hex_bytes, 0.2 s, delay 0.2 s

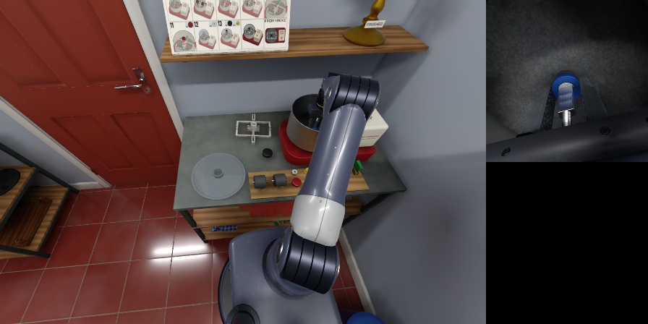R 340 632 647, -1 100 1, -100 0 -8, 34. Base. Camera 773, 0 82 57, 100 0 0

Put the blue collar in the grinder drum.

8008017EB800800800CB7800800800
